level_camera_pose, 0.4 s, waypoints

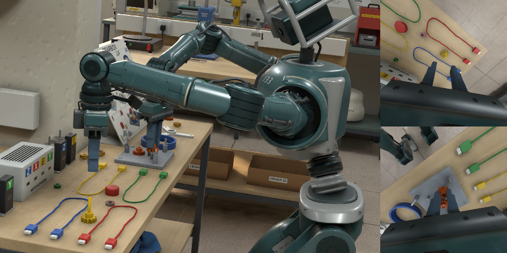R -56 513 1700, -1 100 0, -51 -1 -86, 16. L -166 442 1279, 0 100 -1, 17 -1 -99, 34. Base. Camera 574, 2 26 97, 100 -9 0
R486628675499600500449499414016 L458610570500600499517499401034 B500500500

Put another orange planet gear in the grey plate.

R486629676500600500448500414000
